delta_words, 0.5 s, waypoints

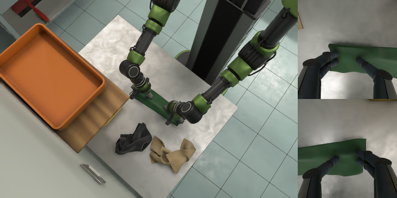R -39 1301 418, -2 100 1, -80 -2 60, 41, tips 0 -29 146, 12 29 147, -12 29 147. L 122 1301 298, 2 100 -2, -80 3 60, 41, tips 0 29 145, 12 -29 146, -12 -28 147. Base. Camera 2141, 0 96 28, 100 0 0

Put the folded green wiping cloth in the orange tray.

R right 4 down 1 near 3 tipaway 0 close 17t500509500i500491500m500491500 L left 4 down 1 away 4 tipaway 0 close 17t500491500i500508500m500509500 B500500500
